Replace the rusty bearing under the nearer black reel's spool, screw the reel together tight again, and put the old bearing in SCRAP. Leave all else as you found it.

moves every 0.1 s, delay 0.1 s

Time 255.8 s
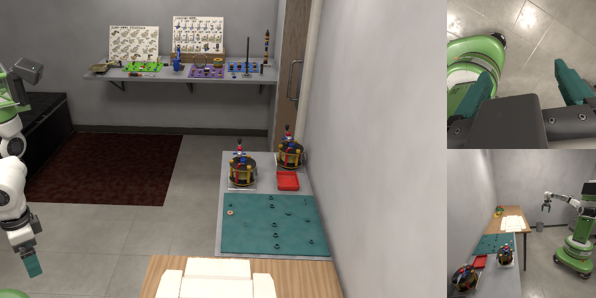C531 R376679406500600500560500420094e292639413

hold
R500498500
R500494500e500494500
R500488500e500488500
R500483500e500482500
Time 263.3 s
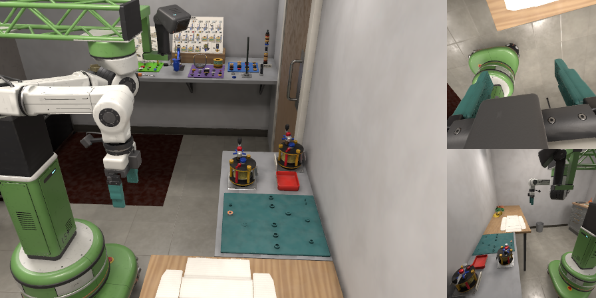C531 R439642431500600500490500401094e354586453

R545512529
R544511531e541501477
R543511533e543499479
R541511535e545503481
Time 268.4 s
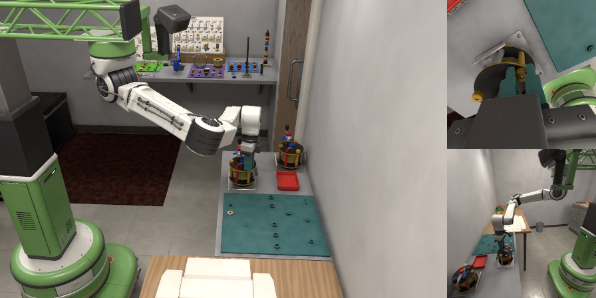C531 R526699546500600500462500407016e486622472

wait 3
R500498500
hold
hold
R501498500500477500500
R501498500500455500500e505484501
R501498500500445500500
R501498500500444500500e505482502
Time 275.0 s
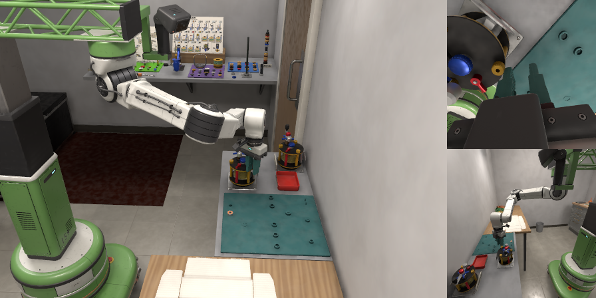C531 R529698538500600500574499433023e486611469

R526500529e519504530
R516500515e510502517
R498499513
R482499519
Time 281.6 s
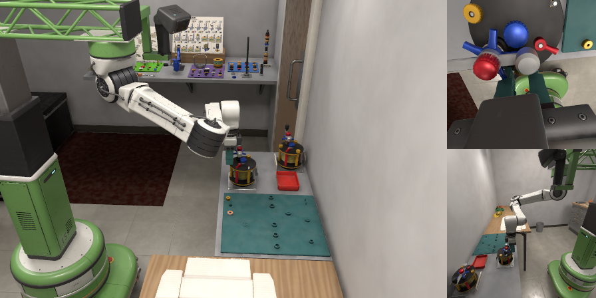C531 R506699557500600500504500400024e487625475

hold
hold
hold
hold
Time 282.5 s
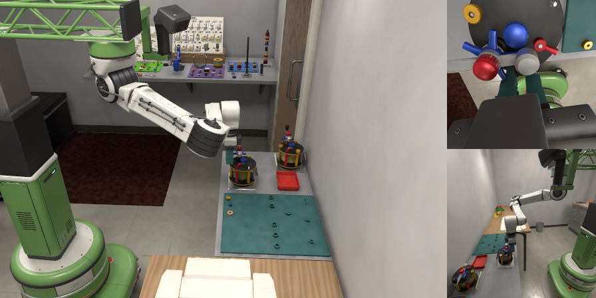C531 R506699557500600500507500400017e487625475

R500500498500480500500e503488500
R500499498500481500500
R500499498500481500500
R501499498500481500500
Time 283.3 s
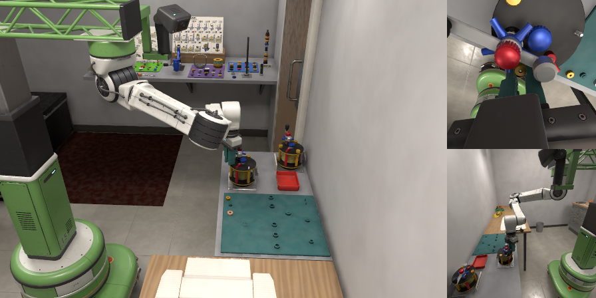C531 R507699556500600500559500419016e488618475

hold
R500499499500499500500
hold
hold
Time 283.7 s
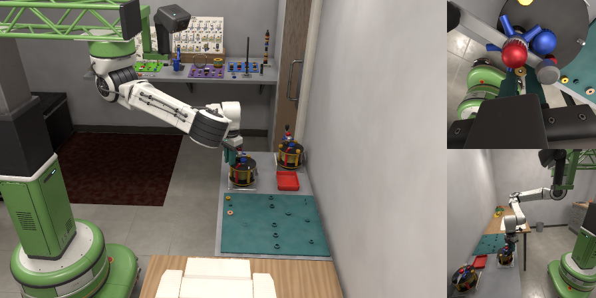C531 R507699555500600500567500426016e489617475

R500499499500500500510
R500499499500500500508
hold
hold
hold
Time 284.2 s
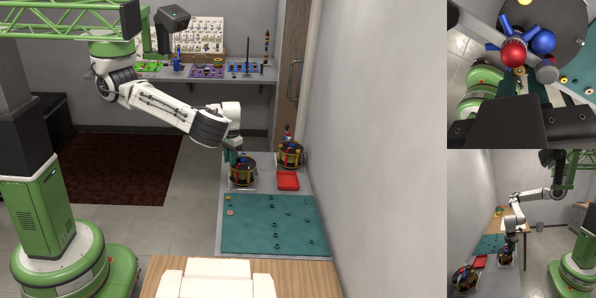C531 R507699555500600500567500426021e488617474

R500500501
R495499496500497500500e499495497
R488498487500490500500e494491489
R481497489500485499500e494491489
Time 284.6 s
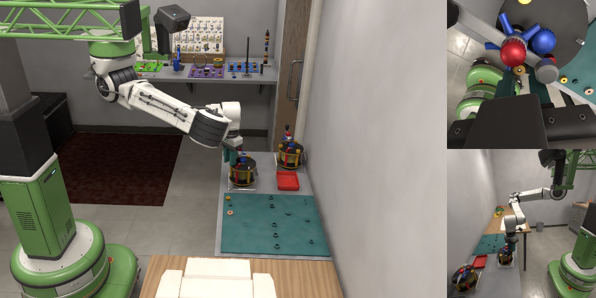C531 R506699555500600500568500427024e488616474

R476498502500482499500
R479500510500473500500
R489500507500459500500
R499500505500457500500e510481512
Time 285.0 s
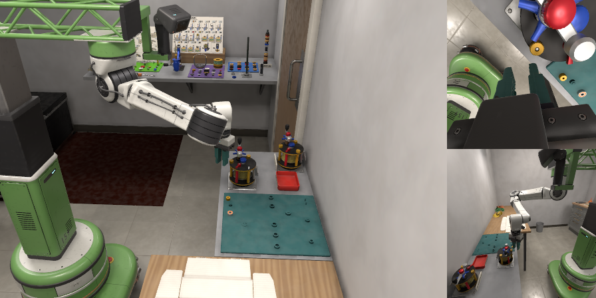C531 R498698554500600500586500449024e488613473

R503499508499468500500
R509499515500481500500
R515499523
R514500508
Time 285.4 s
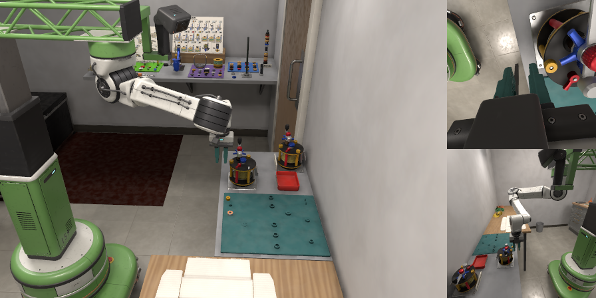C531 R499698558500600500600500495024e492608478

R506500476
R499500467
R492500490499501499500
R494500518e510503518
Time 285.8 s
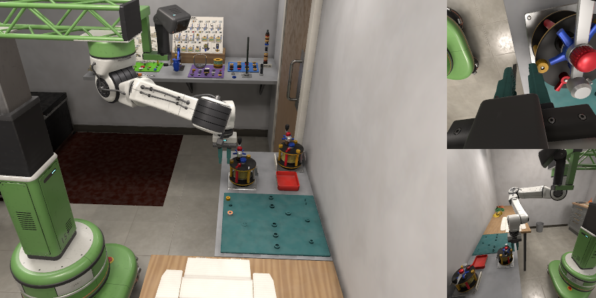C531 R501698556499600501600501497023e490607475

R505500528e515502526
R512500509
R507500476
R499500467
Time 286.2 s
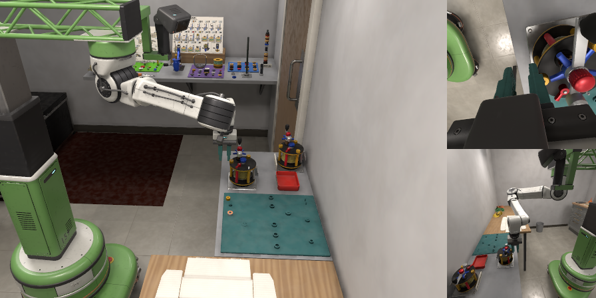C531 R501698562500600501600500497023e494608481

R492500490
R493500518
R505500528
R513500509e507496512
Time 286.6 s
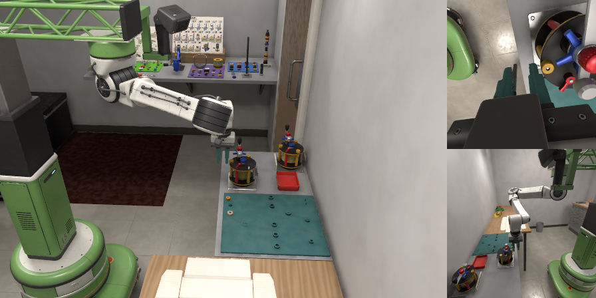C531 R499698558500600500600500496024e492608478

R507500475e490491482
R498499466
R492500489
R494500518
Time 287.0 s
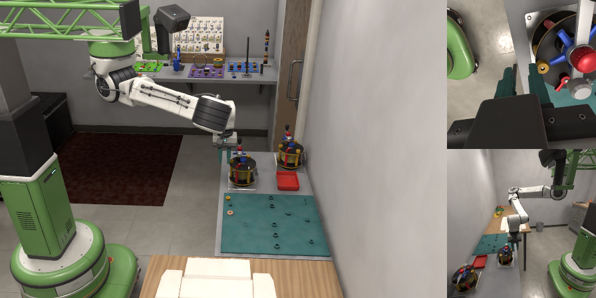C531 R501698554499600501600501497023e490607475

R505500528
R512499509
R507500475
R498500466e485490473
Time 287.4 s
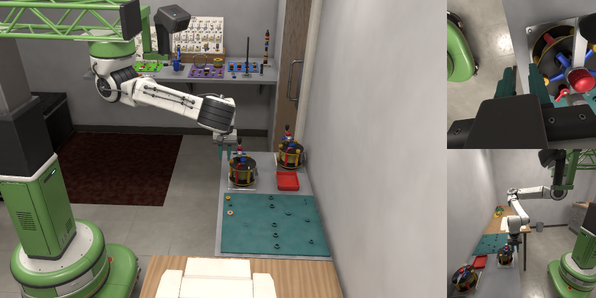C531 R502698562500600501600500497023e494609481

R492500490e496497493
R494500518
R505500528
R512499508
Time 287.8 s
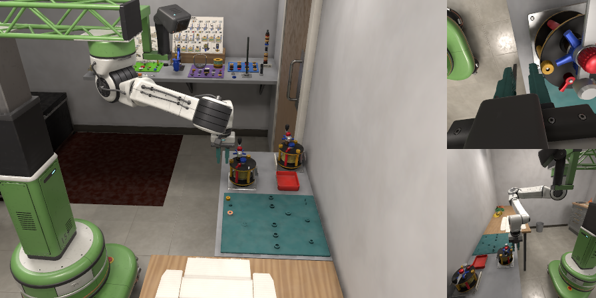C531 R499698558500600500600500496024e492608478

R507500475
R499500467
R492500490
R493500517e509502515
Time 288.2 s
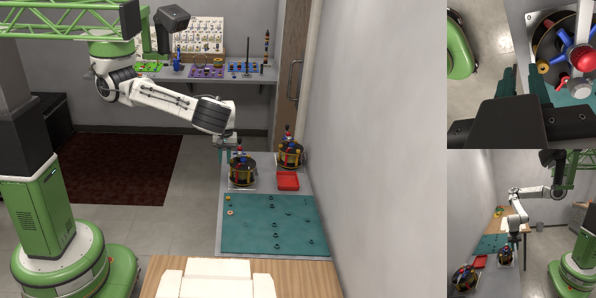C531 R501698554500600501600500497023e490607475

R505500527
R512499509
R507499476
R499500467
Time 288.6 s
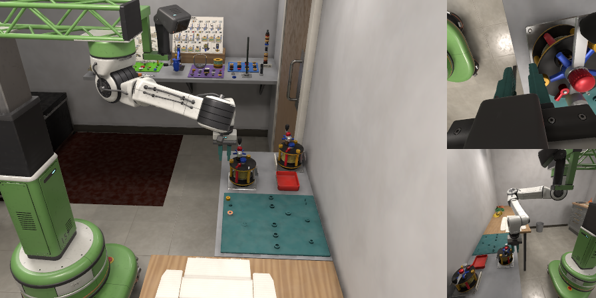C531 R501698561500600500600500496023e494608481

R492500490
R494500517
R505500528e515502526
R512500509
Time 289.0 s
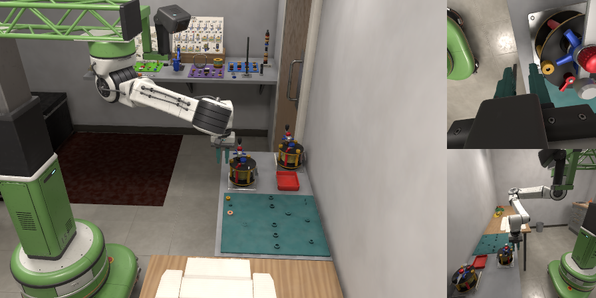C531 R499698556500600501600500496024e492609477

R507499475
R498499466
R492500490
R494500518
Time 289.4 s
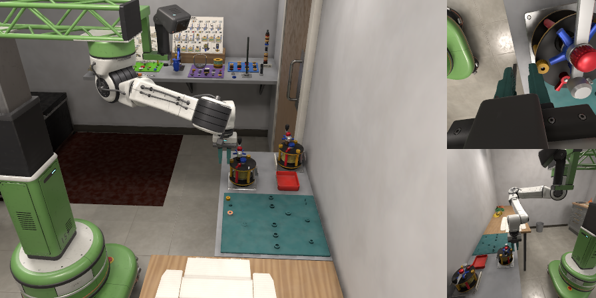C531 R501698554500600501600500496023e490607475

R505500528
R512500509
R507500475e490491482
R501499461499505500500
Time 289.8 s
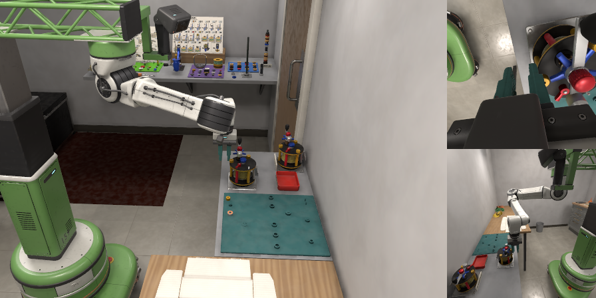C531 R501698562500600501600500497023e494609481

R497500475499512499500
R494500496500525499500
R494500501500541500500
R498499500500552500500e492522493
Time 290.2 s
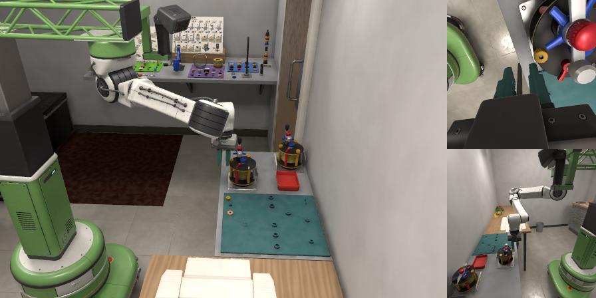C531 R500698552500600500598500478024e489609473

R499500499500556500500
R507500504500548500500
R520500510500533500500e505512511
R523499512500518500500
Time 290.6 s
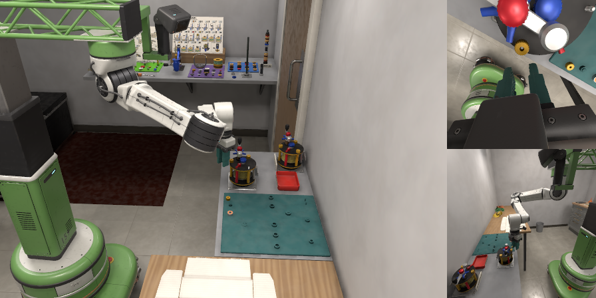C531 R501698553500600500557500418024e485619470

R515499508500508500500
R506500503500503500500
hold
hold
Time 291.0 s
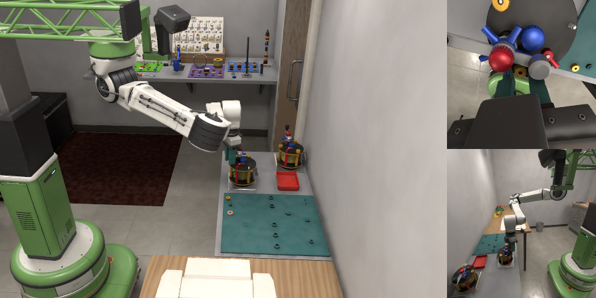C531 R507698556500600500542500409024e488620475

hold
hold
R499499500500500500476
hold
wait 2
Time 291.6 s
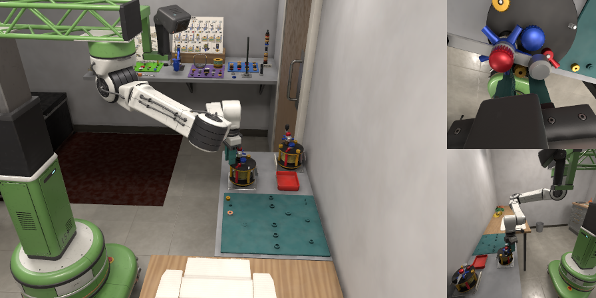C531 R507698556500600500542500409024e488620475

R500500500
hold
R500498500
R500490500
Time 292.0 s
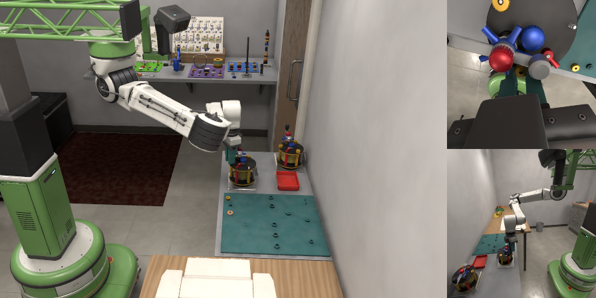C531 R507698556500600500542500409016e488620475

R499482497
R493484480
R490491463e478488468
R500496453e473486464
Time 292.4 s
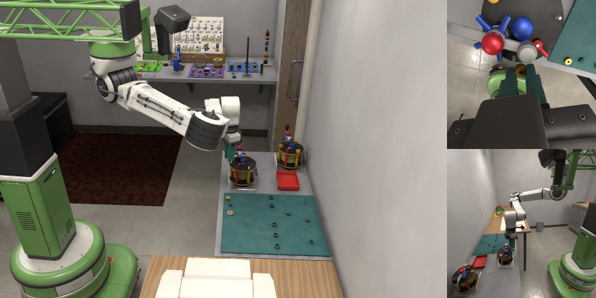C531 R506693551500600500542500409016e486617471

R515498452
R524503451499500500500
R525510454
R520524464
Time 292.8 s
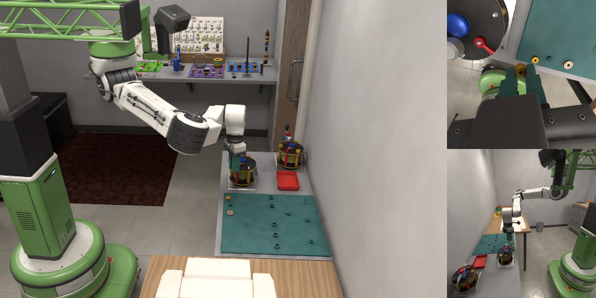C531 R512693531500600500542500409016e475612458

R514539475e492517496
R508549487e497526503
R503551495e499532508
R500540500e499526507
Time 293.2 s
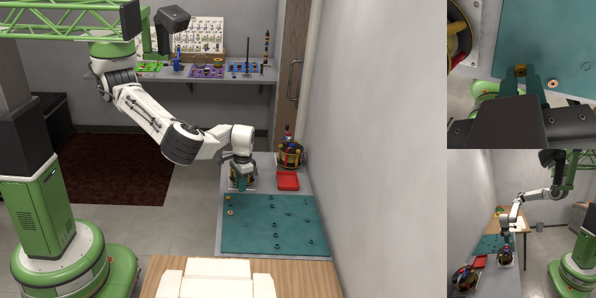C531 R517710521499600500542500409016e471619455

R500526501e499516505
R500515501e500508503
R499508501500500500510e499505501
R499503500500500500508
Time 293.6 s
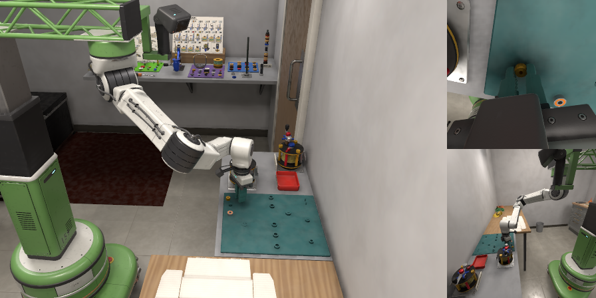C531 R517721521500600500542500409016e471627458

hold
R500500500
hold
R500500500
hold
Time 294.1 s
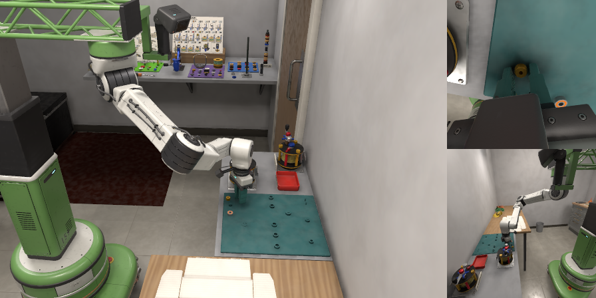C531 R517721521500600500542500409024e471628458

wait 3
R500488500
R500475500
R500461500500503500500
R500453501500507500500e501473493
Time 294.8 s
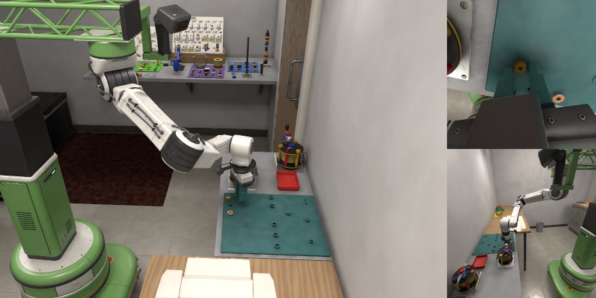C531 R517716521500600500542500409024e471625457

R504451506500511500500e505472497
R509454513500514500500e510478504
R517466524500516500500e520488516
R524478534500517500500e528495526
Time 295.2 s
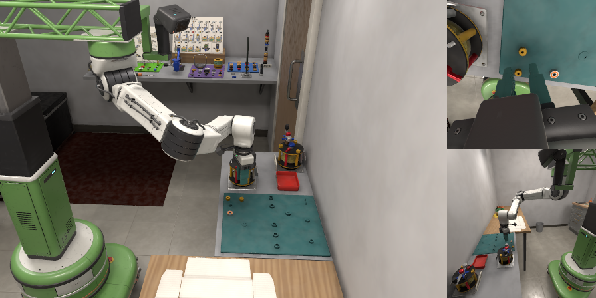C531 R519697524500600500528500404024e472614455

R528491540500517500500e532502534
R529498542500516500500e531507538
R526502544500516500500e529510541
R521501546500516500500e526507541
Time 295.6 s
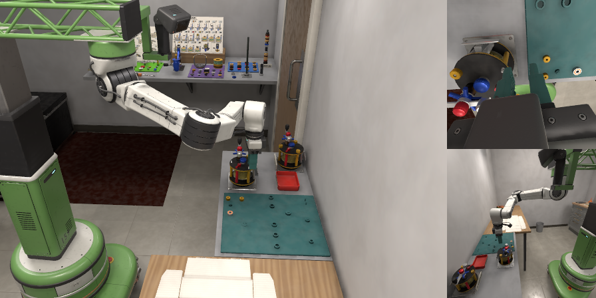C531 R530691539500600500504500400024e485614469

R513501548501514500500e523507541
R504501548500510499500e518507537
R488504538500505499500e510508524
R476508525e503507510
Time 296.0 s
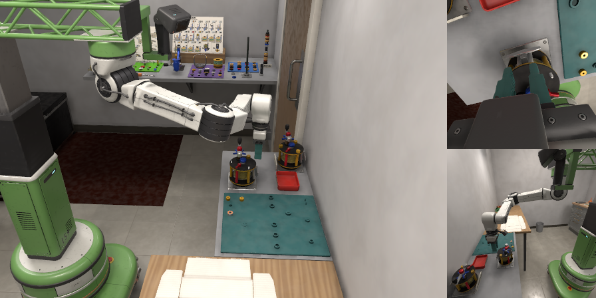C531 R536692559500600500484500401024e495618486

R481513512
R492515505
R499513500
R500508499
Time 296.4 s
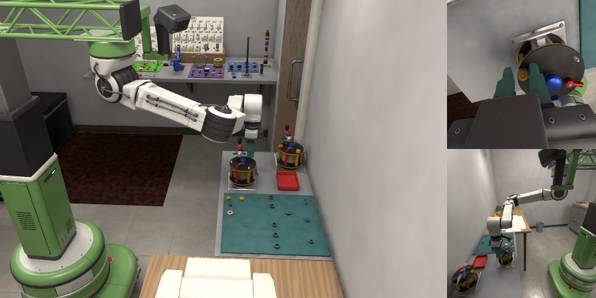C531 R529697567500600500483500402024e495621489

R500504500
R500501500
hold
R500499500500501500476
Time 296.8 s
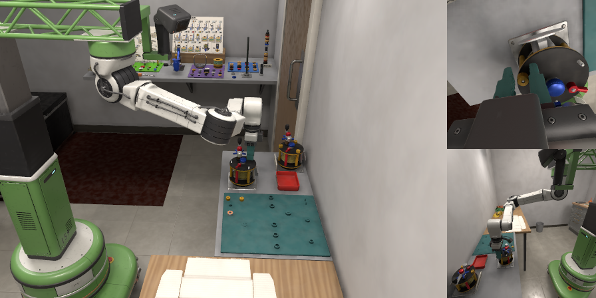C531 R529699566500600500483500401024e495623490

hold
R500500500500500500500
hold
hold
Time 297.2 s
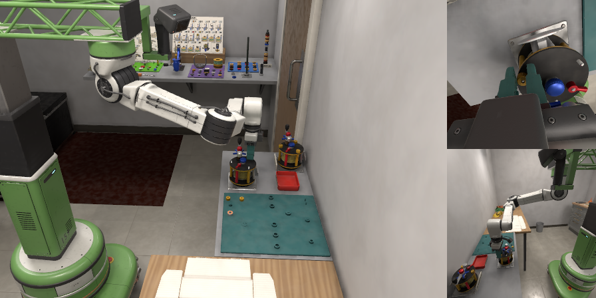C531 R529699566500600500482500402017e495623489

hold
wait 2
R500500500500492500500
R500500501500484500500
R500500501500480500500
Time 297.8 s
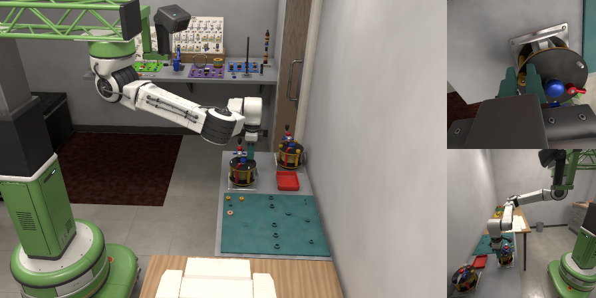C531 R529699567500600500489500401016e495623490

R500500501500480500500e503493503
R500500501500480500500
R500500501500480500500
R500500501500480500500
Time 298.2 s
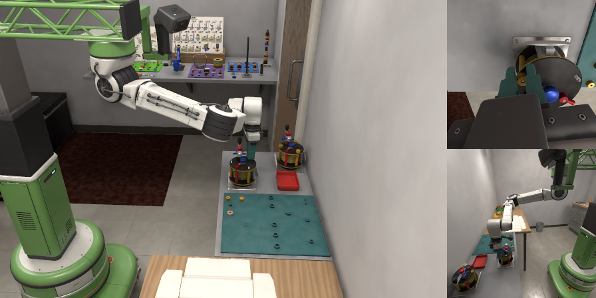C531 R529699567500600500518500402016e496620490

R500500501500480500500
R500500501500480500500e502493501
R500500501500480500500
R499500501500480500500
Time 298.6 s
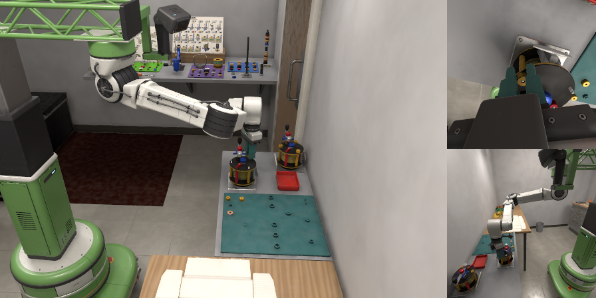C531 R529699568500600500546500411016e497618491

R499500501500480500500
R499500501500480500500
R499500501500482500500
R500500501500489500500
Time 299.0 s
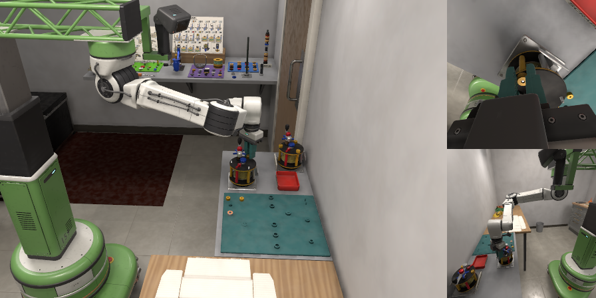C531 R529699568500600500569500428016e497617491

R500500500500496500500
hold
hold
R500500500500500500510
R500500500500500500508
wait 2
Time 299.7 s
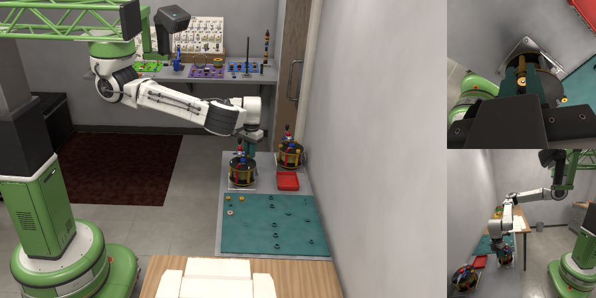C531 R529699568500600500574500433016e497617492

hold
hold
R504499505500498500500e503495506
R512497514500494500500
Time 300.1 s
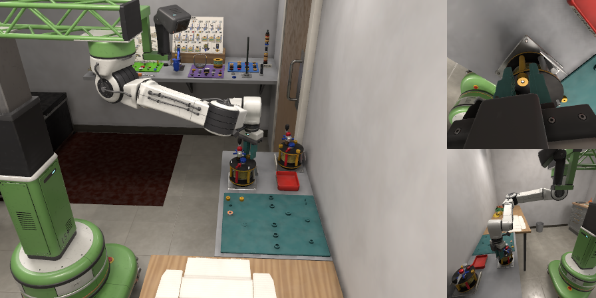C531 R529699568500600500574500433024e497617492

R520497513500489500500
R525498499500485500500
R520499482500482500500
R505499471500481500500
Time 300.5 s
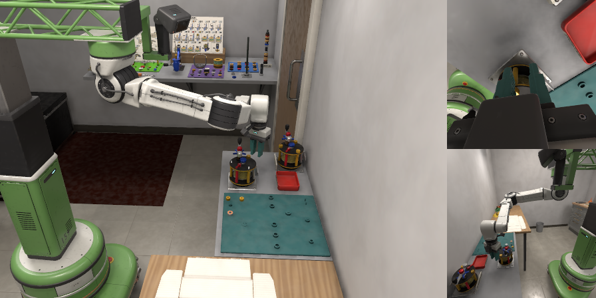C531 R537698570500600500585500447024e500615497

R489500470500485500500e491494473
R478500476e490493473
R483500498
R501500527500500500500
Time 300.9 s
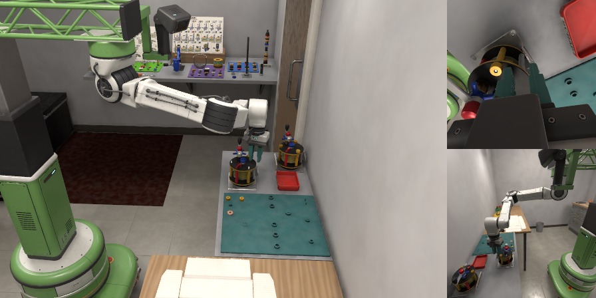C531 R532698560500600500593500462024e496613488

R513499530
R510500505
R499500481
R485500476e490494474
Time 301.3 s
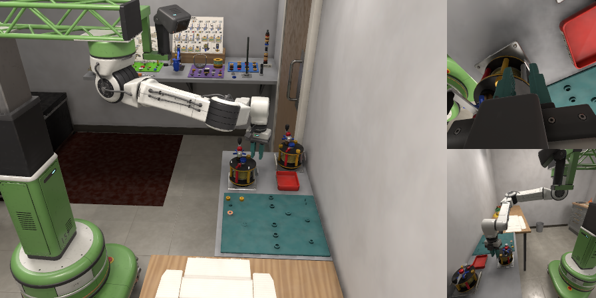C531 R536698564500600500593500463024e498614493

R485499496e497495491
R502499525
R513500531
R511500506
